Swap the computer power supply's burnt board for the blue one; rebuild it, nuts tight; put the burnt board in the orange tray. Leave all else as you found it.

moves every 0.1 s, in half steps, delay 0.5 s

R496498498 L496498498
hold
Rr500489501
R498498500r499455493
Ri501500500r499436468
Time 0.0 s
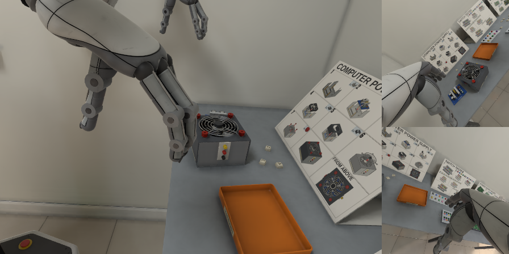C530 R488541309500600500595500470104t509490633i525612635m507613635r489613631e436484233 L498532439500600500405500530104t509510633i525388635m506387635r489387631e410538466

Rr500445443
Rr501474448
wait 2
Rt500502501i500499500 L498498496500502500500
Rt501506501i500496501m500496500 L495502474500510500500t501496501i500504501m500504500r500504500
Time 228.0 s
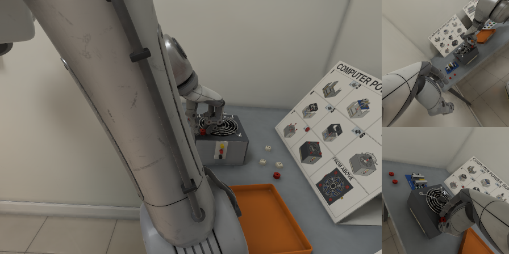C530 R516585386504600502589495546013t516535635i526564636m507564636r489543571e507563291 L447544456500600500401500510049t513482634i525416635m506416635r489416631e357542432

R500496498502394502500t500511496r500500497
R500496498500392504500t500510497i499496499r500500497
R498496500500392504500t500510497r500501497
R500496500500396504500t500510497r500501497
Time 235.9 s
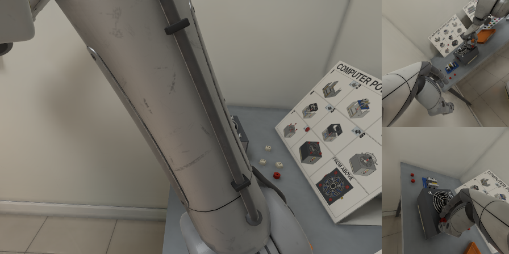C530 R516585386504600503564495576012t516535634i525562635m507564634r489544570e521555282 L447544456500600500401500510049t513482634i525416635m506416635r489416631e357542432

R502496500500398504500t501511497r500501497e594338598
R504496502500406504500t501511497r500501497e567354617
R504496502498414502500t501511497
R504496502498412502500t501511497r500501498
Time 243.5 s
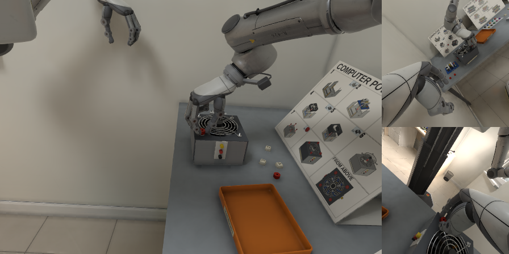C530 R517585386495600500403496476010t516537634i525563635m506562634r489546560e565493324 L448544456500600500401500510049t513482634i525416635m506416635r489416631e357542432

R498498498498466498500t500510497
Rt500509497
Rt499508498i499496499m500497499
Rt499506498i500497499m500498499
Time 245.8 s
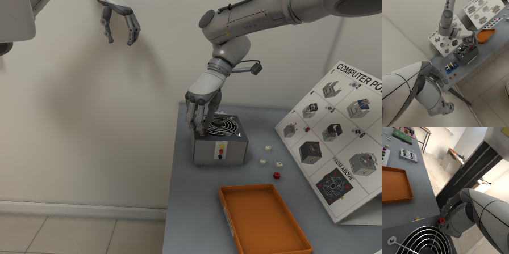C530 R516583386497600497425496434014t516533634i526564635m506563634r489546560e560493337 L447544456500600500401500510049t513482634i525416635m506416635r489416631e356542432

R500498496504586500500r500499506
R494498496504578502500r500499506e494550410
R492498498504580502500i500501500m501501500
R494500496504586500500r500499503
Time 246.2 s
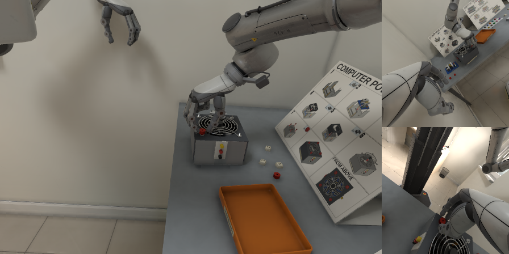C530 R516584386496600499400496505020t515531634i526567635m506566634r489546561e567491317 L448544456500600500401500510049t513482634i525416635m506416635r489416631e356542432

R496498498504592498500e426650395
R498500498504602498500r500500501
R502500498504608496500
R502500498504610496500
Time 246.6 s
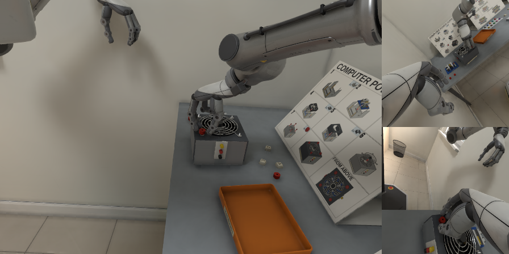C530 R516584386497600501428497570022t515531634i526569635m506569635r489544569e567499294 L447544456500600500401500510049t513482634i525416635m506416635r489416631e357542432

R500498500502610496500e377632513
R498500500500610496500
R498500500500608496500
R496500500498608496500e374586585
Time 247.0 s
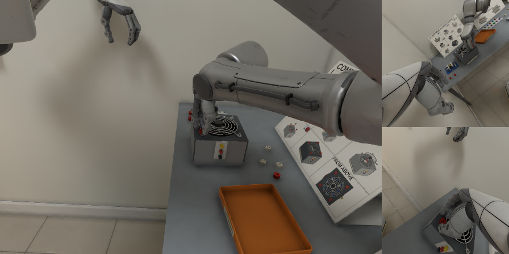C530 R516584386498600503478497598023t515531634i526570635m507570635r489543571e556521280 L448544456500600500401500510049t513482634i525416635m506416635r489416631e356542432

R496498498498586496500
R496498498498544496500
hold
hold
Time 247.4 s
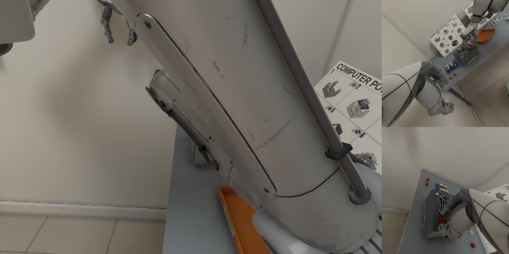C530 R516584386501600504553496585023t515531634i526570635m507570635r489543571e531548280 L447544456500600500401500510049t513482634i525416635m506416635r489416631e357542432

hold
hold
hold
R500500500
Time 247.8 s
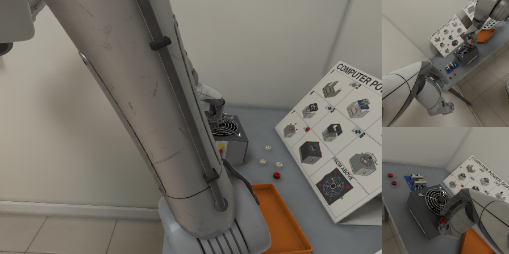C530 R516584386503600503591496542023t515531634i526570635m507570635r489543571e512561292 L447544456500600500401500510049t513482634i525416635m506416635r489416631e357542432

hold
hold
hold
R500500496500498500500t501503500i500496500m500496500
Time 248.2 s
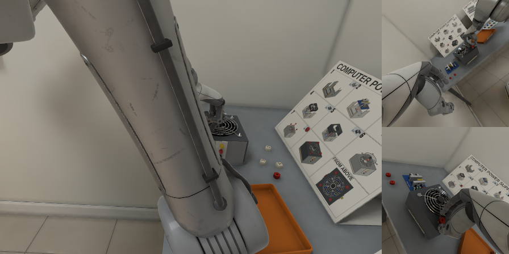C530 R516584386504600502591495542023t515531634i526570635m507570635r489543571e512561293 L447544456500600500401500510049t513482634i525416635m506416635r489416631e357542432

R498502496500496500500t501505500i500495500m500495500
R498502496500496500500i500495500m500495500
R498502498500494500500t501504500i500494500m500494500
R500500498500490500500t500501500i500499500m500499500
R500498498500484500500t500504499i499498499m499498499r500500499
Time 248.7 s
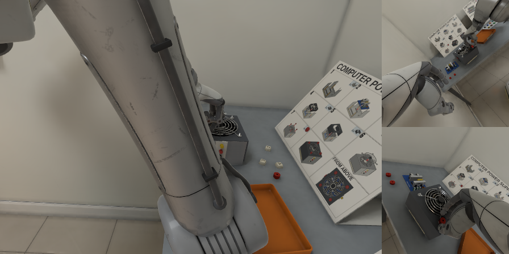C530 R516584386504600502591495542023t515531634i526570635m507570635r489543571e512561293 L447544456500600500401500510049t513482634i525416635m506416635r489416631e357542432

R500500498500464500500t501509497i499497498m499497498r500500497e545478472
R500500498500442500500t501510497
R502498496502418500500t500509497m500496498r500500497e599434440
R502498498502402502500t500509497i499496499r500500497
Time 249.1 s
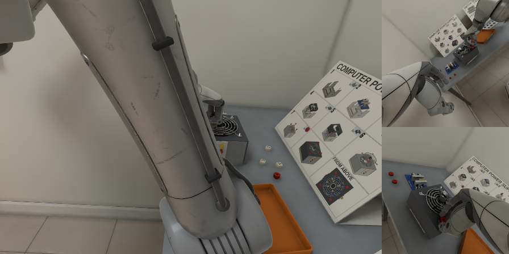C530 R516584386504600502589495545013t516535634i526564636m507564636r489543571e512560292 L447544456500600500401500510049t513482634i525416635m506416635r489416631e357542432

R502498498502394502500t500509497r500500497
R502498498502394502500t500509497r500500497
R500496498500394502500t500509497r500501497e622360505
R500498500500394504500t500509498r500501497
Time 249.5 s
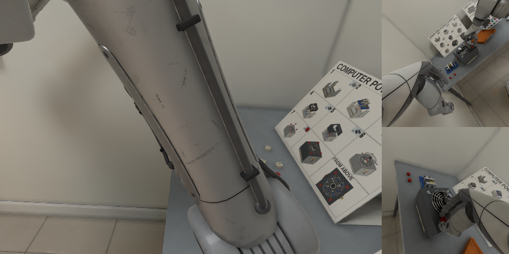C530 R516585386504600502571496571010t516537634i525563635m506564635r489543569e521556286 L447544456500600500401500510049t513482634i525416635m506416635r489416631e357542432

R500498500500396504500t500509498i500497499r500501497
R500496500500402504500t500509497i500498499r500501497
R500496500500412504500t500510497
R502496500500422504500t499509497r500501499e537368626
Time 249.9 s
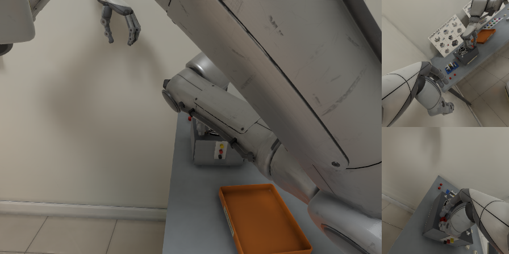C530 R516585386502600504503496600010t516537633i525563635m506563635r489544565e544536277 L448544456500600500401500510049t513482634i525416635m506416635r489416631e357542432

R504496500498426502500t499509498r499502499e512426605
R502496500498416500500t499508497e495488582
R498496500498400500500t499507498i499496499
R496496500498394502500t498506498m500495498
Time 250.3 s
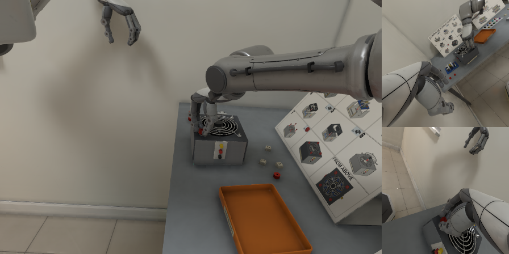C530 R516585386499600504436496577010t516537634i525562635m506563634r489545561e565505290 L448544456500600500401500510049t513482634i525416635m506416635r489416631e357542432

R496496500496392502500t498507498e470520605
R496496500496392500500t498507498
R494496500498392498500t498508498e460504610
R496496498498392498500t498508497
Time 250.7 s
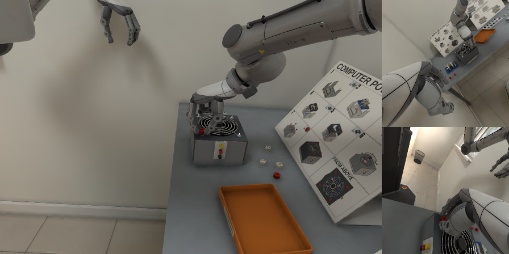C530 R517585386497600502404496529010t517539633i526564635m506564635r489547560e569489309 L447544456500600500401500510049t513482634i525416635m506416635r489416631e357542432

R496496498498394498500t498509497i500498499m500497499
R496498498498410498500t498510497e461498574
R496498498498428498500t498509497
R498496498498456498500t498509497
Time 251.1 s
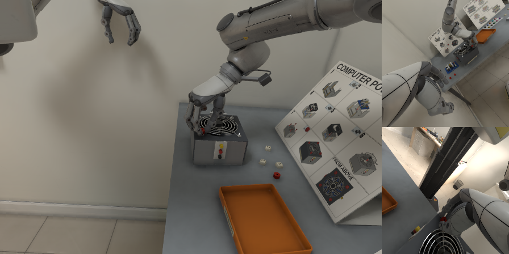C530 R516585386495600499411495455010t516537634i525563635m506564635r488547560e564493328 L448544456500600500401500510049t513482634i525416635m506416635r489416631e357542432

Rt498509497
Rt498509497m500496498
Rt497505499i499499500m500497499
Rt498504499m500498499
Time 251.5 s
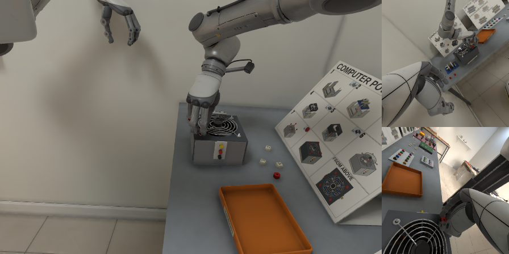C530 R516585386497600497460496409010t516537634i526563634m506563635r488547560e557492344 L447544456500600500401500510049t513482634i525416635m506416635r489416631e356542432

R498494496500514500500t499502500i500499500m500499500
R500492496500532500500t500500499i501500500m500501500
R500492496500562500500
R500496496500588500500t500500499i500501500m500501500e532500439
R502500496502604500500t500499500i500502500m500501500
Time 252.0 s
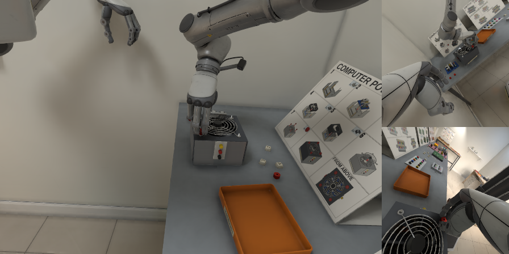C530 R516585386498600496472495404010t516537633i526563635m506564635r488547560e554492348 L447544456500600500401500510049t513482634i525416635m506416635r489416631e356542432

R502500496502608502500t500498500i500503500m500503500
R502500496502608502500t500497500i500503500m500503500e536498403
R500498496502608502500m500504500r500499502
R500498496502608502500t500498501i500502500r500498504e528484405
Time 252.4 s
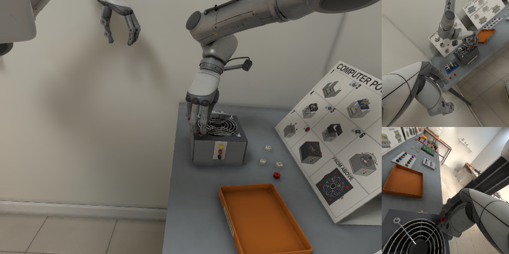C530 R516583386498600496450495413012t516536633i526564635m507565635r488547560e557492344 L447544456500600500401500510049t513482634i525416635m506416635r489416631e356542432

R502500496502606500500i500502500r501497507
R502500496502596500500t500499501i499502500m500501500r501497507
R498498496504582502500r500499506e507506426
R492498496504574502500t500499500r500500504e492562404
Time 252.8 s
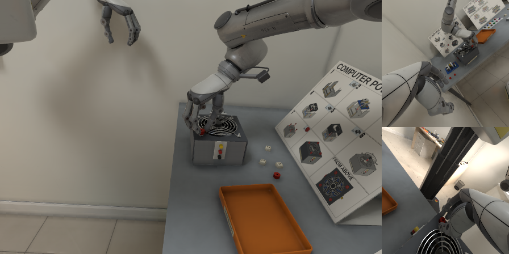C530 R516584386496600498404496471017t516534633i526566635m507567635r488547560e565492326 L447544456500600500401500510049t513482634i525416635m506416635r489416631e356542432

R492498496504578500500i500501500r500500503e471612385
R496498496504584500500e451636384
R498498498506590498500
R498500498504598498500
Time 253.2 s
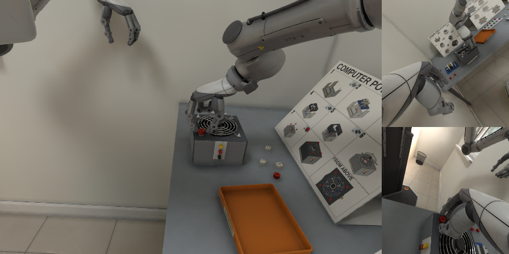C530 R517584386497600500410498543021t515532634i526569635m507570635r489544567e569488309 L447544456500600500401500510049t513482634i525416635m506416635r489416631e356542432

R500500498504606496500
R500500500502610496500
R498500500502610496500
R498500500500608496500e376616543
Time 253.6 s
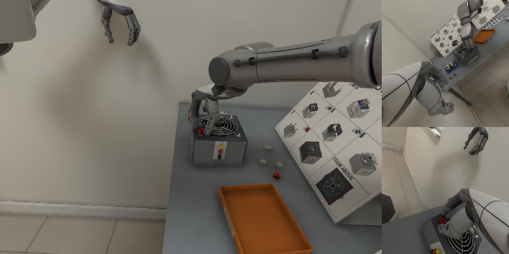C530 R516583386497600502447497585023t515531634i525570635m507570635r489543571e565506289 L448544456500600500401500510049t513482634i525416635m506416635r489416631e356542432

R498500498500608496500
R498500500500610496500e376586585
R496500498498586496500
R496498498498544496500
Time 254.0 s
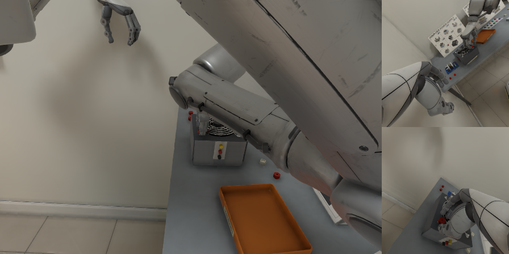C530 R516583386499600504517496598023t515531634i525570635m507570635r489543571e544536277 L448544456500600500401500510049t513482634i525416635m506416635r489416631e357542432

hold
R500500496498502498500
hold
hold
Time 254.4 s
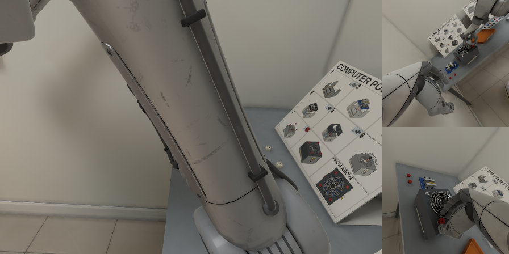C530 R516584386502600504581496558023t515531634i525570635m507570635r489543571e519557288 L447544456500600500401500510049t513482634i525416635m506416635r489416631e357542432

R498502498500498500500t501503500i500498500m500497500
R496504496500494500500t501505500i500497500m500495500
R498502494500494500500i500497500
R500500496500494500500t501504500i500496500m500495500
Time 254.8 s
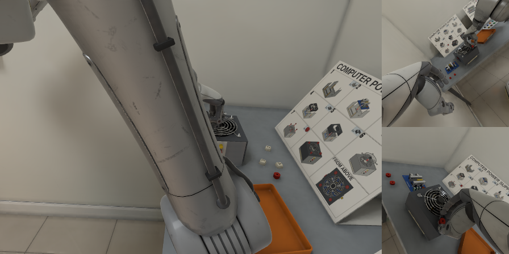C530 R516584386504600502591496541023t515531634i525570635m507570635r489543571e512561293 L447544456500600500401500510049t513482634i525416635m506416635r489416631e357542432

R500500498500492500500t500499500i500496500m500495500
R500500498500484500500m500495500
R502498498500464500500i500496500m501500500
R500498498502442500500i500496500m500501500e572458453
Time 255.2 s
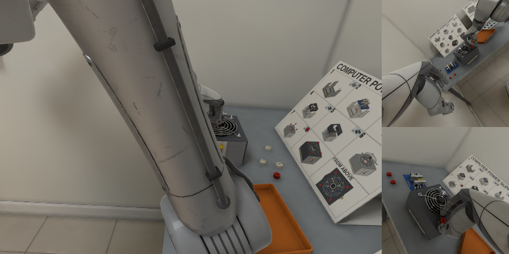C530 R516584386504600502590496543019t516533634i525569635m507568635r489543571e513560293 L447544456500600500401500510049t513482634i525416635m506416635r489416631e357542432

R500498496502418500500t500503499i499500500m500498499
R500498496500400502500t501510498i499498499m499494498r500500498
R500498496500390502500t501515496i499495498m500492497r500500497e626384451
R500498498502390504500t501515496i499493497m500492497r500500497
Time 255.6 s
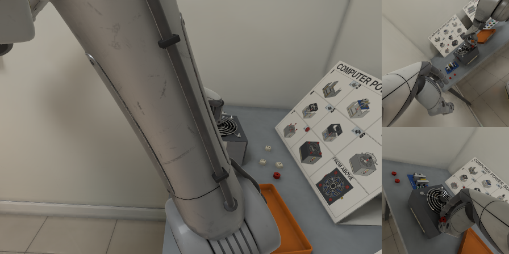C530 R516585386504600502585496552013t516534634i526564635m507562636r489543571e517558289 L447544456500600500401500510049t513482634i525416635m506416635r489416631e357542432

R498498498502390504500t501514496i499492498m500492497r500500497
R498496498500390504500t501514496r500500497
R498496498500396504500t501514496i499493498r500500497
R500498498500406504500t501514495r500500497
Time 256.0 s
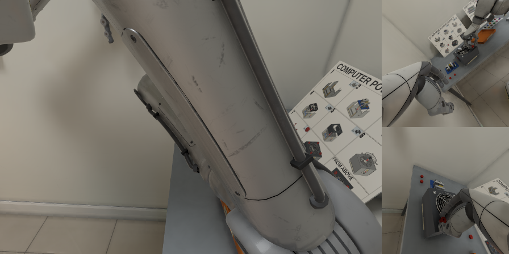C530 R516585386504600503549496587012t516535634i525564635m507562635r489543571e533547280 L447544456500600500401500510049t513482634i525416635m506416635r489416631e357542432

R502498498500416504500t501514495r500501497
R504498498498424502500t501515495r500501497e535372622
R504498498498430500500t500514496r500501497e510434598
R502496498498422500500t500513496i498492497r500501498e493500568
